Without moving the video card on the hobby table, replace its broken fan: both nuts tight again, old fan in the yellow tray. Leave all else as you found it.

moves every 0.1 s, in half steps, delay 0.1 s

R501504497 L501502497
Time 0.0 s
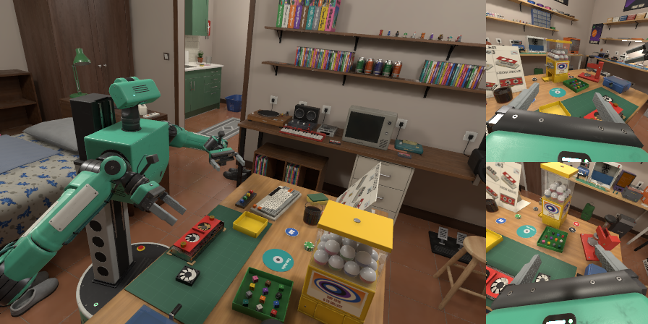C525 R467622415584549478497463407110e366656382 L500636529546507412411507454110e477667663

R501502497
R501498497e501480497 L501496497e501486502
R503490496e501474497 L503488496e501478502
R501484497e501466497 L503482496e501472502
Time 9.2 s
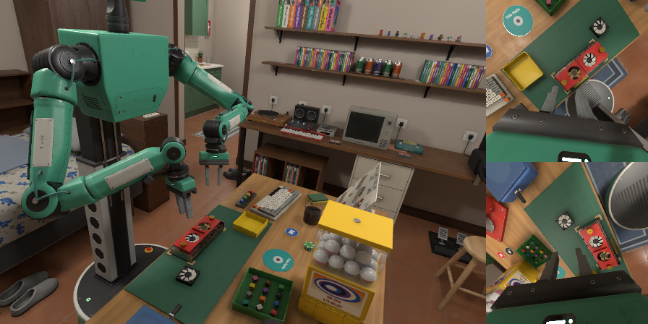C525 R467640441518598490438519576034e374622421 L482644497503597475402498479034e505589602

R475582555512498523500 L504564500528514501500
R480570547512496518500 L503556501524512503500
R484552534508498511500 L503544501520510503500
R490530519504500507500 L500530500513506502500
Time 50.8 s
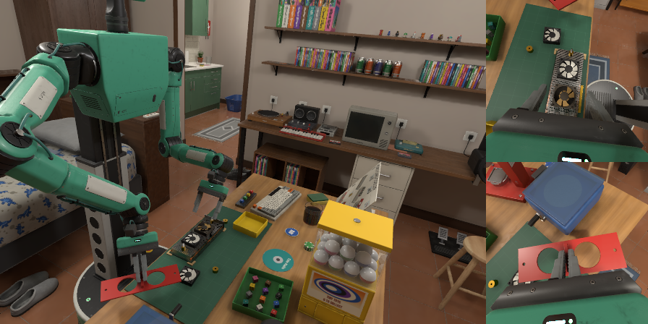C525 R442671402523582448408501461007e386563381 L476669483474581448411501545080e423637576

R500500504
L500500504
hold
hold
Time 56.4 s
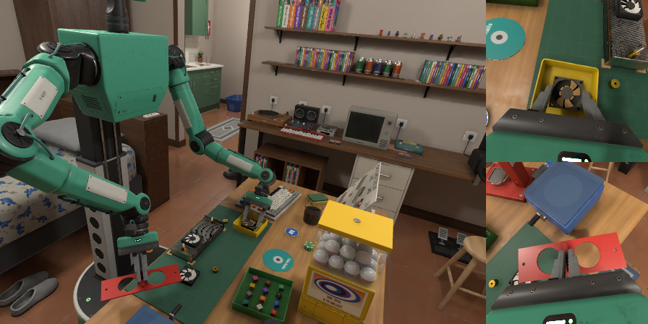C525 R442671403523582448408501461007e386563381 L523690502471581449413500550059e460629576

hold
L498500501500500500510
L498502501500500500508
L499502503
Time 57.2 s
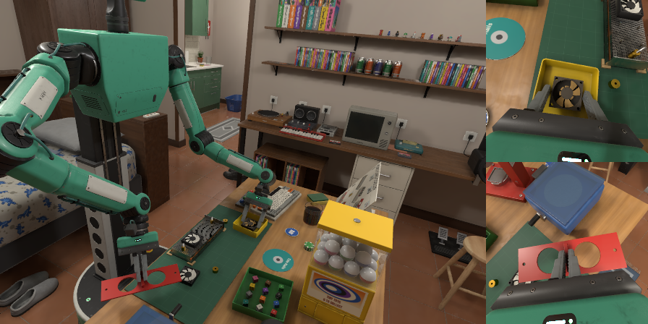C525 R442671403523582448408501461007e386563381 L523690502471581449413500550067e460629576

L498474501
L497448499
L493434495
L484436484
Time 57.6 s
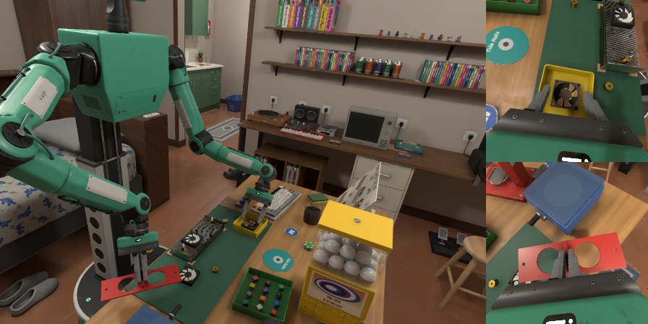C525 R442671403523582448408500461007e386563381 L523682502471581449413500550067e460629577

L467460456498498501500e488504486
L449486432
L442500422500498500500
L440500419
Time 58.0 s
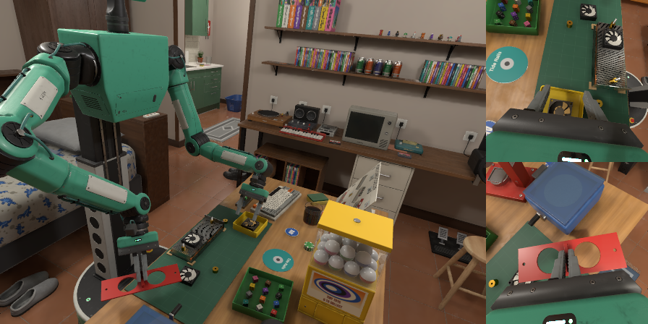C525 R442671403523582448408500461007e386564381 L515675491472581449413500549067e456631575

L441502421500496500500
L442502422
L442500422498498501500
L444500423498498501500
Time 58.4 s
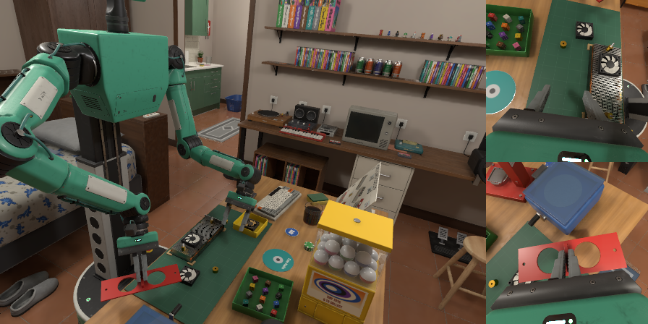C525 R442671402523582448408501461007e386564381 L502675473473581448411500547067e448632565

L443502420500496500500e479492457
L443502420e499492473
L442500422499498498500e516490484
L443500424e520488482
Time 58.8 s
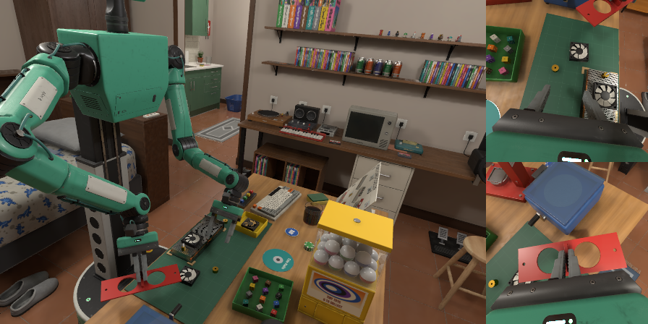C525 R442671402523582448408501461007e386564381 L489675455474581448411500545067e444630557

L442500422498496501500e526484477
L444500421e536480474
L445500425498498501500e541474471
L450502434498498501500e531474465
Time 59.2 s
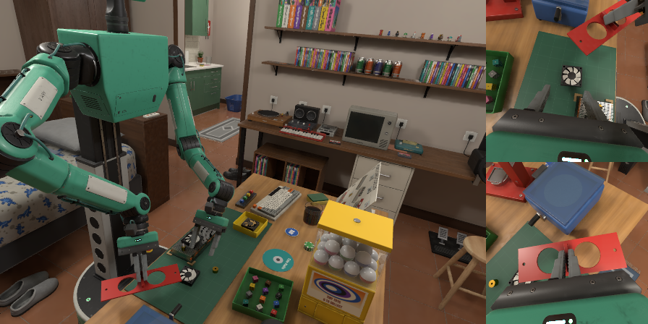C525 R442671403523582448408501461007e386564381 L476675437475581447410500543067e450627552

L462500450e522478470
L474500469498498501500e518484479
L488500486e514490488
hold
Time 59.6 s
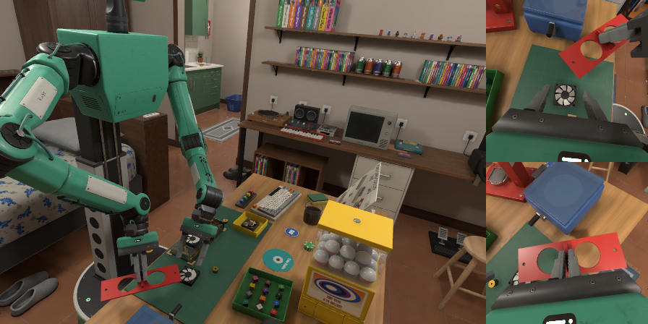C525 R442671402523582448408501461007e386564381 L469675427476581446409500542067e455623546

L499500503500500500500
hold
hold
hold
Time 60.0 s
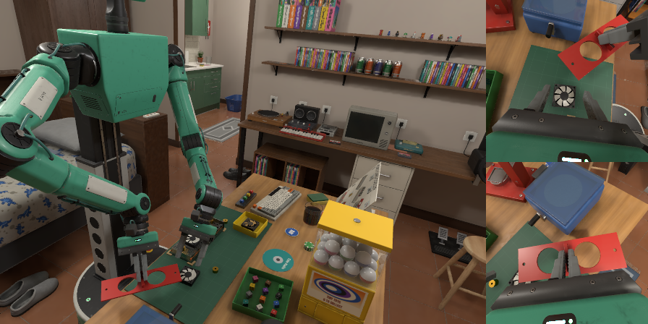C525 R442671403523582448408501461007e386564381 L469675427476581447409500542067e455623546

hold
L501526502500496500509e503496496
L501552502500492500500e510494497
L499558503500492500500e507494496
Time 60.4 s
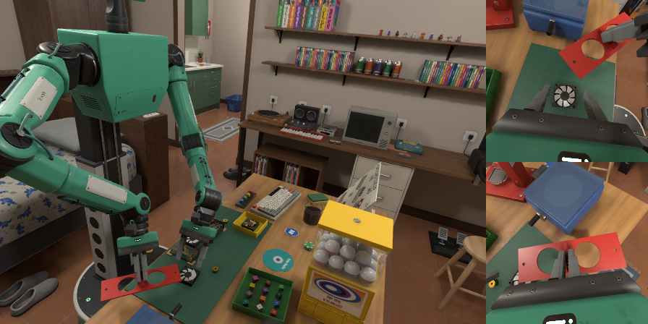C525 R442671403523582448408501461007e386564381 L469679427477581446408500540075e455622546

L499548503e501494493
L497544504e506492490
L499536503499498498500e513490491
L501522502e511492494
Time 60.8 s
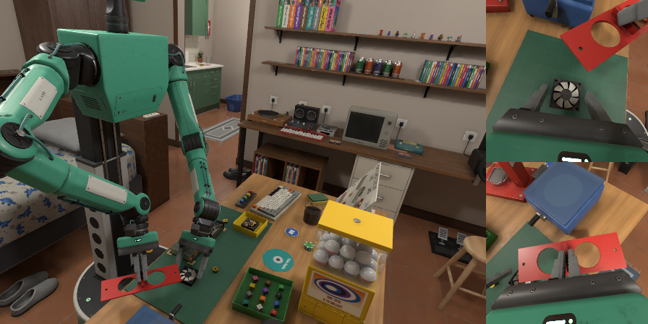C525 R442671403523582448408501461007e386564381 L469689427478581446407500537076e456621544

hold
L499500503
hold
hold
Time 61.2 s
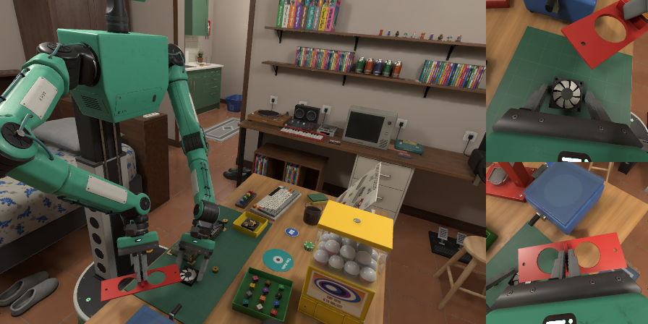C525 R442671403523582448408501461007e386564381 L469691427479581445407501536076e457621544

hold
hold
L498502501500500500460
L498502501500500500460
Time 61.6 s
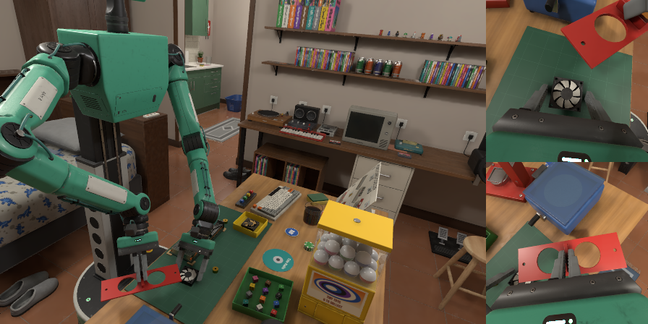C525 R442671403523582448408501461007e386564381 L469691427479581445407500536076e457621544

L501500502500500500460
L501500502500500500490
L499484503498500501490
L498456501498500501490
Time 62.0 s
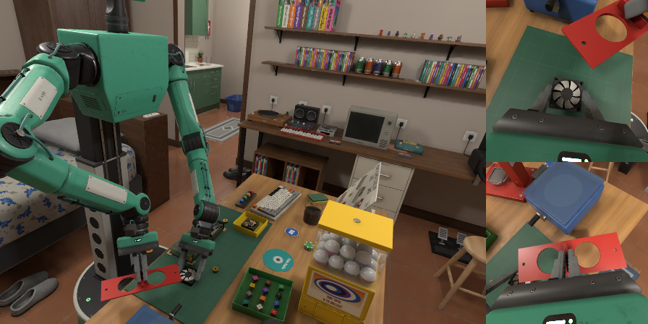C525 R442671403523582448408501461007e386564381 L469691427479581445407500536059e457621544

L499434507
L501422515500502500500
L503436539e527506545
L506468574500504500500e526516572
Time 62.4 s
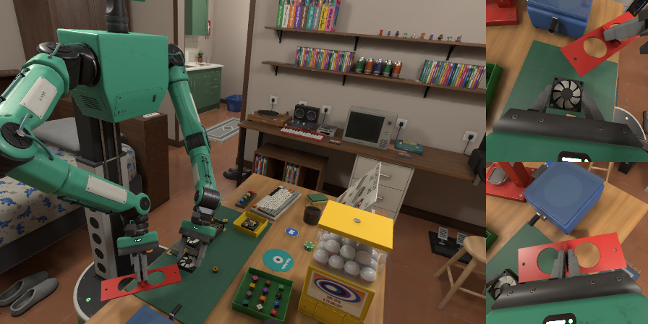C525 R442671403523582448408501461007e386564381 L469676429479581445407501537059e459622549

L509492600500506500500e521522593
L510500611501506502500e518520600
L510500611501506502500e514512597
L510502611500506500500e512506598
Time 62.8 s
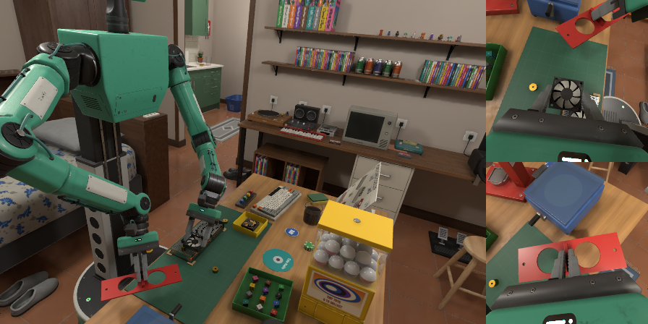C525 R442671403523582448408500461007e386564381 L472673450477581446408501540059e464626568

L509504609500506500500e510500597
L512506610499506503500e510496597
L511508599499506503500
L508514582500506500500
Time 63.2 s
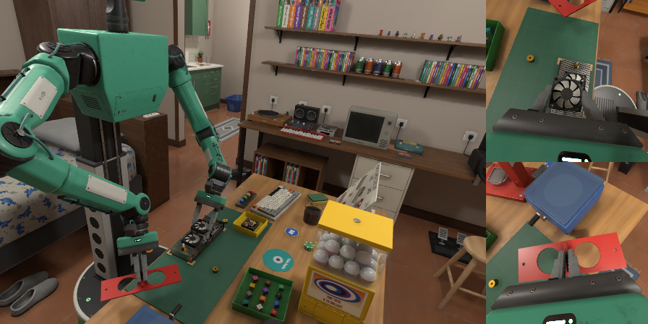C525 R442671403523582448408501461007e386563381 L475674474474581447410500544059e465627591

L504524553
L503536526
L502534508
L499518503
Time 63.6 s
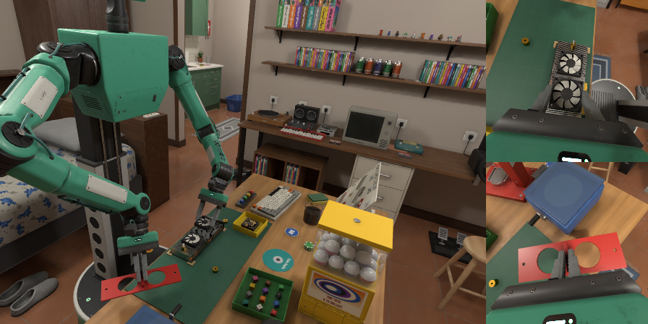C525 R442671403523582448408500461007e386563381 L476679483473581448411500546059e464627601

hold
hold
L499502503
hold
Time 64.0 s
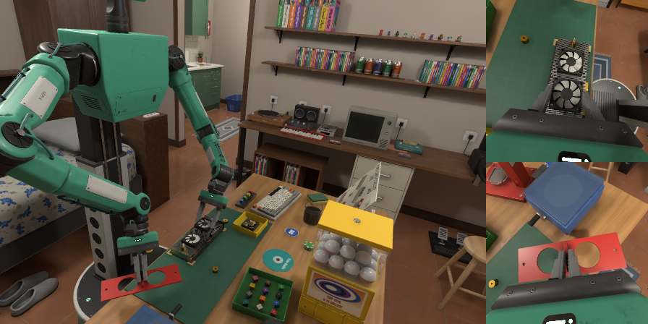C525 R442671403523582448408501461007e386563381 L476680483473581448411500546059e464627601

hold
hold
L499508503
L499516503
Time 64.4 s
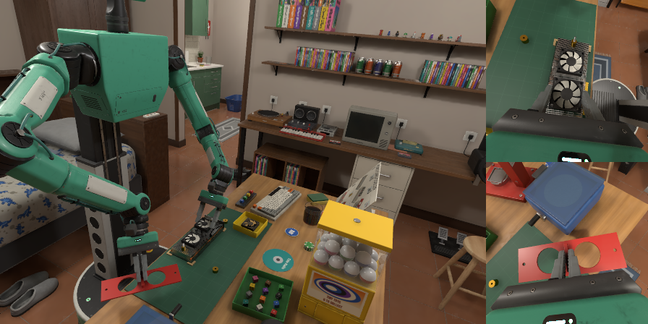C525 R442671403523582448408501461007e386563381 L476680483473581448411500546059e464627601

L499522503
L499520503
L499514503
hold
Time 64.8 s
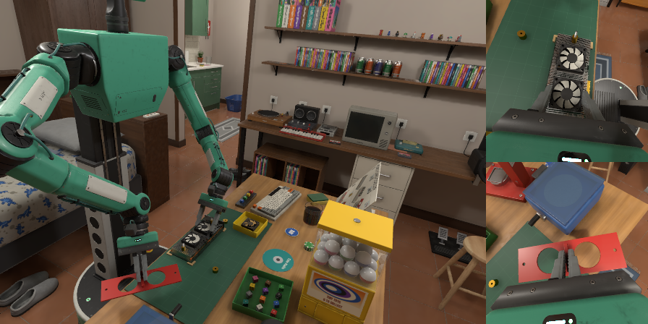C525 R442671403523582448408501461007e386563381 L476685483473581447411500546059e463628600

hold
hold
hold
hold
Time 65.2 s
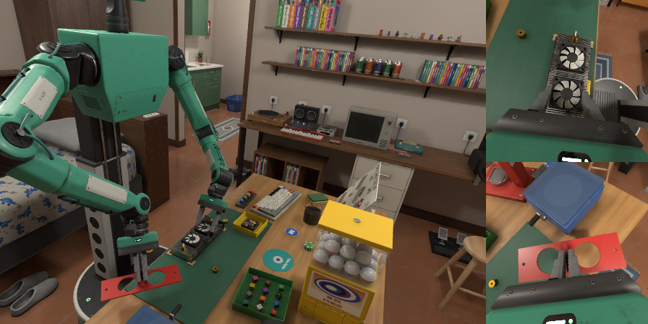C525 R442671403523582448408501461007e386563381 L476685483473581448411500546059e463628600

hold
L499500503500500500515
hold
hold
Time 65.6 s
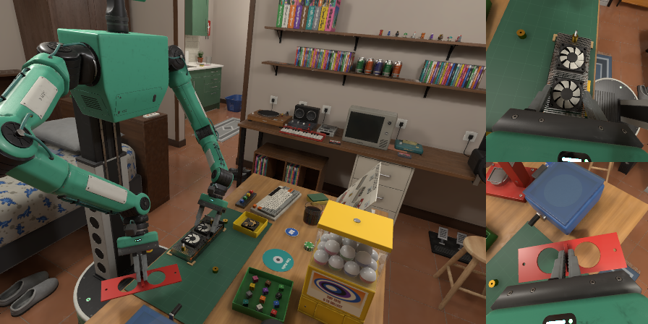C525 R442671403523582448408501461007e386563381 L476685483473581448411500546073e463628600

hold
L501488502
L498466501
L505450509504500498500e524486510
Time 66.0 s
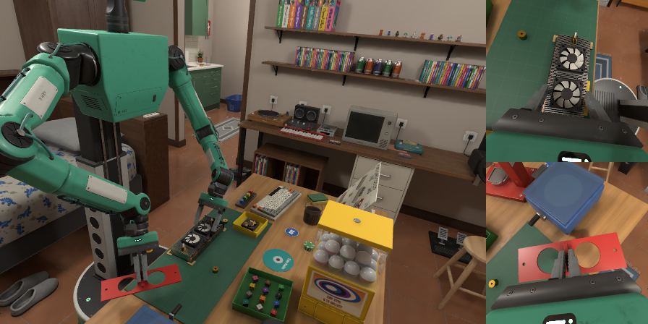C525 R442671403523582448408501461007e386563381 L476682483473581448411500546074e463628600

L516444525511500496500e535480515
R505500518500496500500 L534454545520500491500e541476516
R517500543501490502500 L550474566529500486500e546472518
R530500568502482504500e544504515 L560492581536500483500e546468518
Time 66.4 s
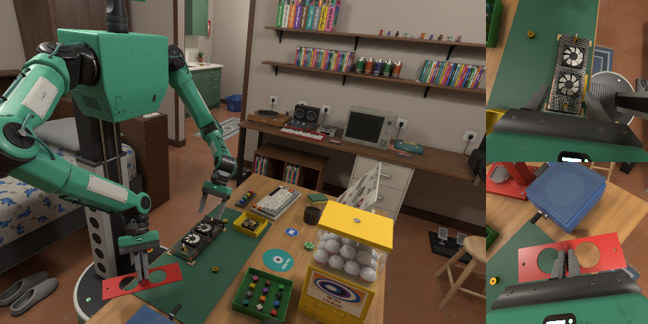C525 R443671405524582448409500459007e387564381 L481672490478588457411500545074e469624604

R539500588504476503500e557508521 L566496587540498481500e547466515
R543498600503472501500e562512526 L561496578538498482500
R542498602503472501500e565514531 L549496564538500482500
R542500602503472501500e567514534 L533496548534500484500
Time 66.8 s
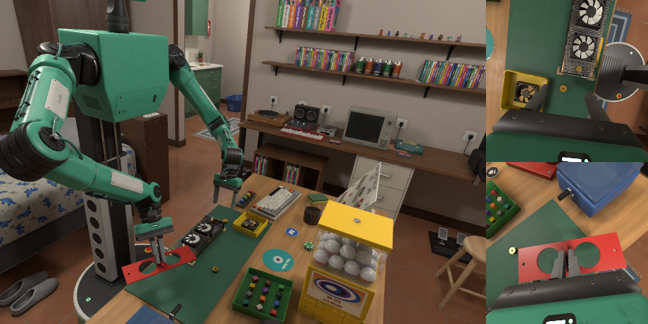C525 R452671424531584455418500443007e398567386 L495670507492598483410500545074e478617607

R543500600502472499500e567514539 L522498531526498488500
R544500601499472498500e569514542 L512500518517500493500
R544498601499472498500e566514546 L502502508507500496500
R542500602499472498500e564514550
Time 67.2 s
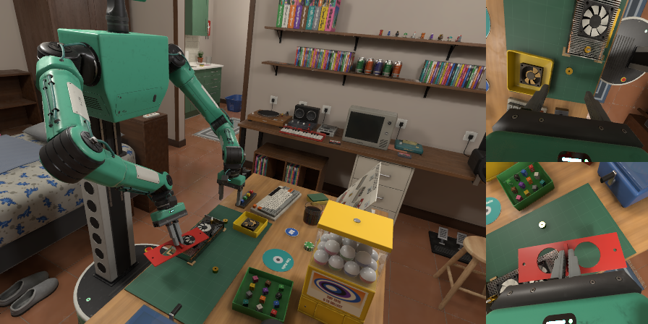C525 R462671446540584463432500427007e413571394 L499670512500600499410500544074e482615605

R541498601499472498500e563508552
R540500599498472496500e560508556
R537502589498474496500e552508554
R528510569498480496500e537512543
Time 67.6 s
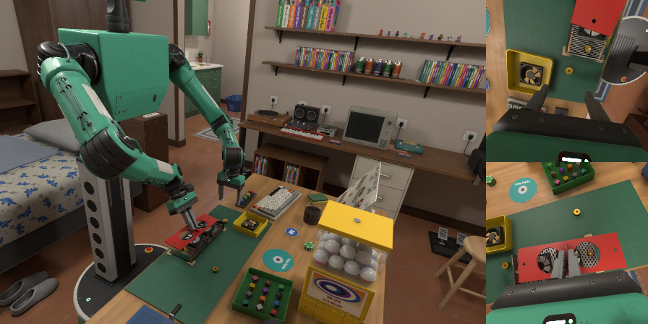C525 R472671467548583471448500414007e427575406 L499670513500600499410500544074e482615605

R515526535499490498500e519514526
R502528512
R499516503
hold
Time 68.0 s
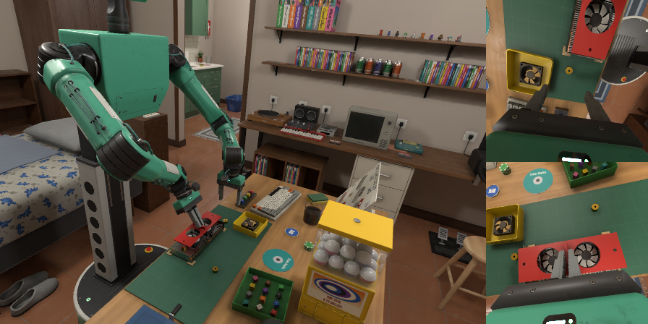C525 R475675474551582474454499411007e432579414 L499670513500600499410500544074e482615605

hold
hold
hold
hold
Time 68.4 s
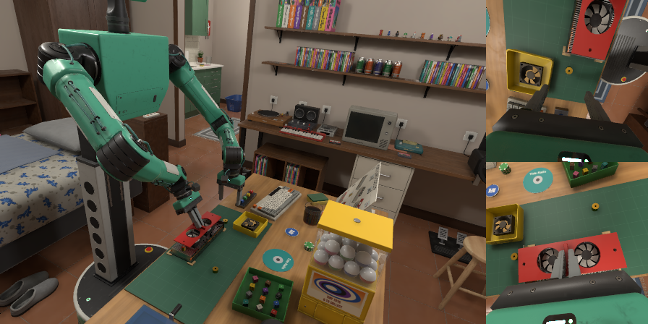C525 R475675474551582474454500411007e432579414 L499670513500600499410500544074e482615605

L498500501
hold
hold
hold
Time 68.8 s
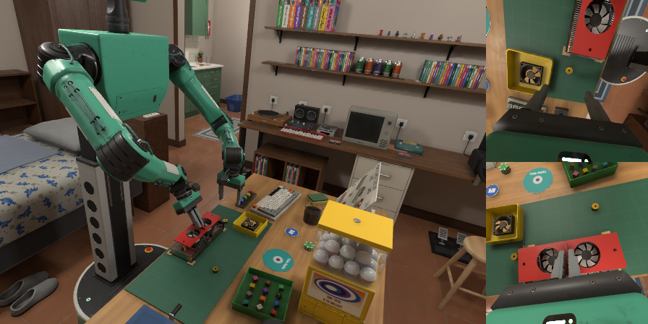C525 R475675474551582474454500411007e432579414 L499670513500600499410500544074e482615605

hold
hold
R496502497 L496502497
hold
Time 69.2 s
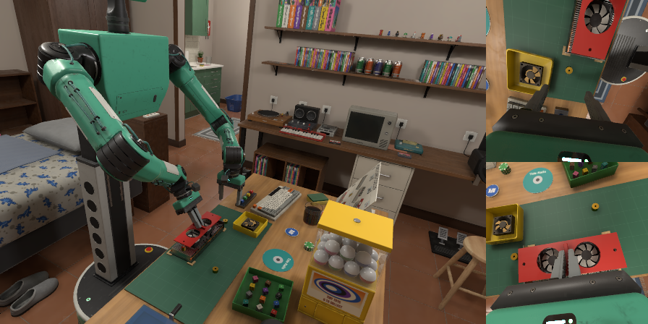C525 R475675474551582474454500411007e432579414 L499670513500600499410500544074e482615605

hold
hold
R497506499
R496512497e504492500
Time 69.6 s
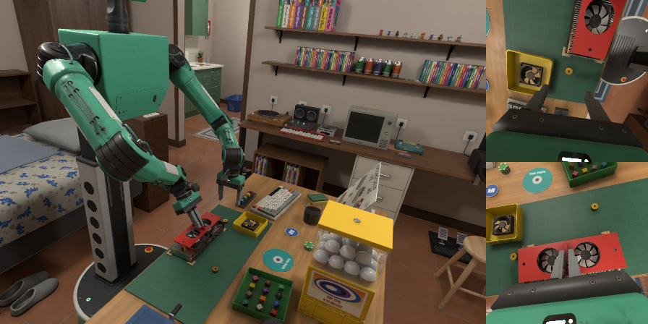C525 R475675474551582474454500411007e432579414 L499670512500600499410500544074e482615605

R496516497e509490504
R499516498e510490506
R497518499500500500500e511492508
R497516499e510492506
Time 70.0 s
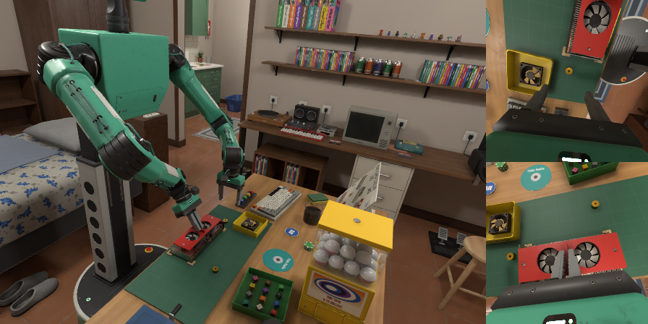C525 R475678474551582474454500411007e433579415 L499670512500600499410500544074e482615605

R497510499e508492502
hold
hold
hold
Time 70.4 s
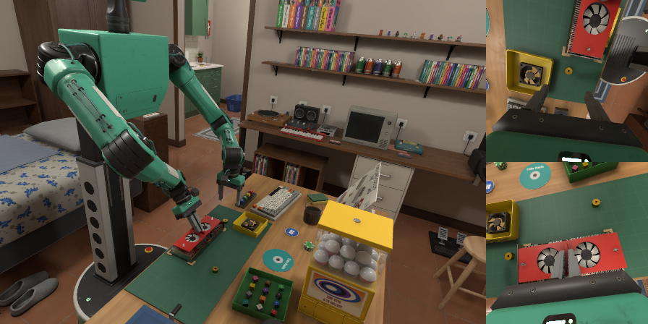C525 R475680474551582474455500411007e434579416 L499670512500600499410500544074e482615605

hold
hold
hold
R497504499500500500525 L497500499502500499462
